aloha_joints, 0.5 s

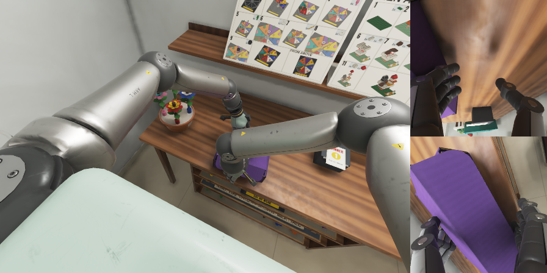R joints 89 -11 -126 95 -69 -28 42, 478 39 831, 45 -10 -89, -81 37 -46, 126, tips 0 -77 143, 23 74 147, 0 75 147, -23 66 149. L joints 84 17 -125 60 -31 21 -34, 677 77 817, 13 -40 -91, 99 4 13, 61, tips 0 39 145, 23 -41 147, 0 -40 147, -23 -38 146. Torso joints 786. Base. Camera 122 34 1503, 52 26 -81, 44 -90 0
[1.470, 0.297, -2.173, 1.039, -0.534, 0.365, -0.593, 0.49, 0.000, 0.039, 0.145, 0.023, -0.041, 0.147, 0.000, -0.040, 0.147, -0.023, -0.038, 0.146, 1.558, -0.194, -2.196, 1.655, -1.198, -0.488, 0.734, 1.00, 0.000, -0.077, 0.143, 0.023, 0.074, 0.147, 0.000, 0.075, 0.147, -0.023, 0.066, 0.149, 0.786, 0.000, 0.000, 0.000]

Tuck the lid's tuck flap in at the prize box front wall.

[1.469, 0.302, -2.170, 1.054, -0.535, 0.352, -0.585, 0.48, 0.000, 0.040, 0.145, 0.023, -0.044, 0.146, 0.000, -0.039, 0.147, -0.023, -0.038, 0.146, 1.619, -0.082, -2.143, 1.701, -1.125, -0.407, 0.608, 1.00, 0.000, -0.071, 0.147, 0.023, 0.074, 0.147, 0.000, 0.074, 0.146, -0.023, 0.070, 0.148, 0.786, 0.000, 0.000, 0.000]
